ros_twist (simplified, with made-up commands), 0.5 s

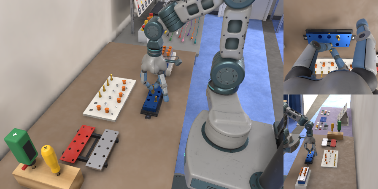R 369 -163 95, 0 0 -100, 66 75 0, 2, tips 0 -10 157, 99 0 156, 0 11 157, -99 0 156. Base. Camera 164 562 654, 26 -73 -63, -94 -33 -1

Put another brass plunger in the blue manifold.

twist: {linear: {x: -0.029, y: -0.013, z: -0.040}, angular: {x: 0.00, y: 0.00, z: -0.01}}
gripper: {position: 0.000}
thumb: {thumb_x: 0.000, thumb_y: 0.000, thumb_z: 0.000}
index: {index_x: -0.005, index_y: 0.000, index_z: 0.000}
middle: {middle_x: 0.000, middle_y: 0.000, middle_z: 0.000}
ring: {ring_x: 0.005, ring_y: 0.000, ring_z: 0.000}
cmd_vel: {linear: {x: 0.000, y: 0.000}, angular: {z: 0.000}}
